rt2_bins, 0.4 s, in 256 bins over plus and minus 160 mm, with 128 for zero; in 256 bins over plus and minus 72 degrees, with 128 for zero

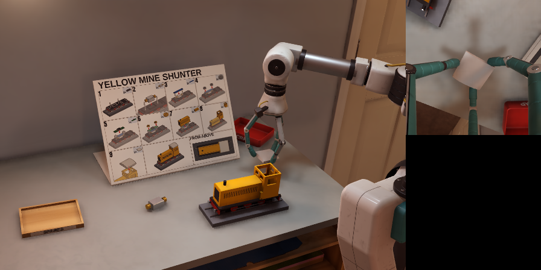R 605 -174 65, -1 1 -100, 99 -16 -1, 57, tips 0 -34 199, 31 17 199, -31 17 199. Camera -419 768 878, 72 -50 -48, -54 -84 5

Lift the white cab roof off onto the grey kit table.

0 137 120 103 128 128 128 193 128 128 128 128 128 128 128 128 128
